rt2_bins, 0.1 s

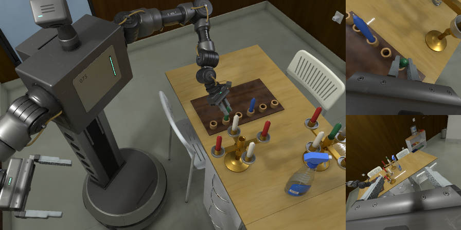R 391 -398 579, 80 52 -30, 49 -86 -16, 110. L 512 369 102, 64 -9 -77, -14 -99 0, 20. Camera 792 -488 1195, -36 51 -78, 86 51 -6

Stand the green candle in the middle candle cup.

0 128 128 128 128 128 128 0 128 128 134 128 128 128 255
